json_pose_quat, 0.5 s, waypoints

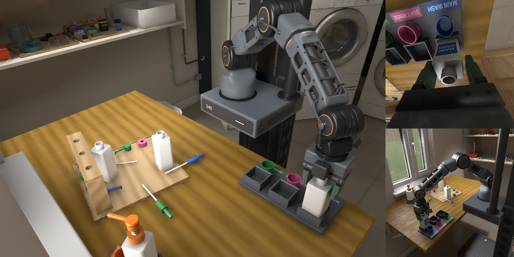R 300 504 130, 0 0 -100, -7 100 0, 62. Base. Camera 849 693 647, -51 -66 -55, -77 64 -5
{"arm": {"position": [0.300, 0.504, 0.130], "rotation": [0.002, -0.034, 0.999, 0.000], "gripper": 0.062}, "base": [0.000, 0.000, 0.000]}

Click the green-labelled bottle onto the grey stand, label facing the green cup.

{"arm": {"position": [0.318, 0.463, 0.190], "rotation": [0.001, -0.032, 0.999, -0.001]}, "base": [0.001, 0.000, 0.000]}
